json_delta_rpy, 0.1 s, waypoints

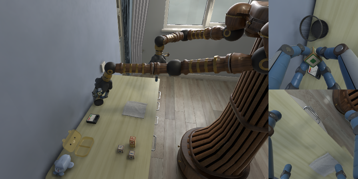R 585 -220 939, 0 0 -100, 0 100 0, 195, tips 0 -110 179, 109 0 179, 0 109 179, -109 0 179. L 1007 96 888, 45 -10 -89, -51 -85 -17, 28, tips 0 23 178, 24 0 178, 0 -25 178, -24 0 178. Camera 543 968 1588, 17 -80 -57, -98 -20 -2

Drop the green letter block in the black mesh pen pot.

{"right": {"position": {"x": -0.1, "y": 0.3, "z": 0.6}, "rotation": {"roll": -0.1, "pitch": 0.0, "yaw": 0.0}, "index": {"index_x": -0.1, "index_y": 0.0, "index_z": 0.0}, "ring": {"ring_x": 0.1, "ring_y": 0.0, "ring_z": 0.0}}, "left": {"position": {"x": 35.9, "y": -50.1, "z": 1.5}, "rotation": {"roll": -1.6, "pitch": -8.1, "yaw": 0.1}, "grip": 0.07, "thumb": {"thumb_x": 0.0, "thumb_y": -11.0, "thumb_z": -6.1}, "index": {"index_x": -17.1, "index_y": 0.1, "index_z": -9.3}, "middle": {"middle_x": 0.2, "middle_y": 16.4, "middle_z": -8.4}, "ring": {"ring_x": 16.5, "ring_y": 0.0, "ring_z": -8.4}}}
